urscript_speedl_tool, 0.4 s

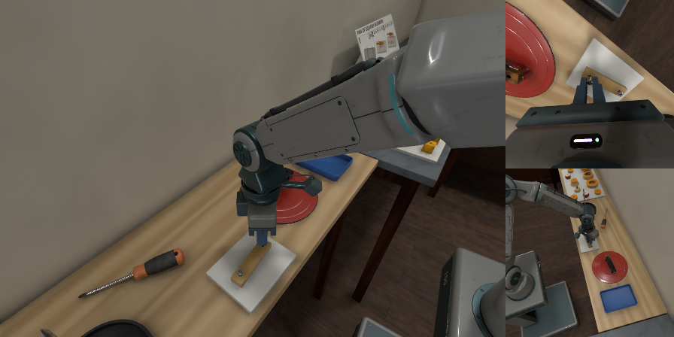R 9 448 334, 0 100 0, -1 0 -100, 10. Base. Camera 507, -1 63 78, 100 2 0

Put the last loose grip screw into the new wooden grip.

speedl(in_tool([-0.002, 0.000, 0.018, -0.01, 0.01, 0.00]), a=5)
rq_move(255)
set_base([0.000, 0.000, 0.000])
